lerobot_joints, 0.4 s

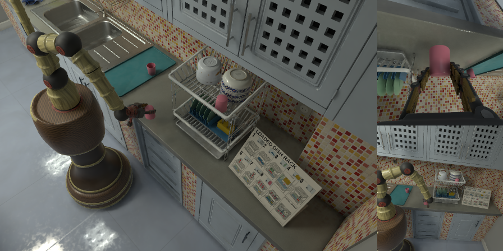R joints 46 1 60 94 -107 -54 31, 493 -167 117, 57 52 -64, -67 74 0, 55. Torso joints 278. Base. Camera 368 -1328 1424, 19 58 -79, 95 -31 0
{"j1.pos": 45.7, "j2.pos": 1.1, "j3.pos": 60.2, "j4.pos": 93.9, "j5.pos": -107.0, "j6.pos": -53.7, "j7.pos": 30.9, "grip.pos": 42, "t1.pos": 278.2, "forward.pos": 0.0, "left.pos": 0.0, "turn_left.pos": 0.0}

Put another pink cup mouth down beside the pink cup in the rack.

{"j1.pos": 46.1, "j2.pos": 2.0, "j3.pos": 51.8, "j4.pos": 91.5, "j5.pos": -110.9, "j6.pos": -57.6, "j7.pos": 42.3, "grip.pos": 35, "t1.pos": 278.3, "forward.pos": -0.1, "left.pos": 0.2, "turn_left.pos": 0.0}
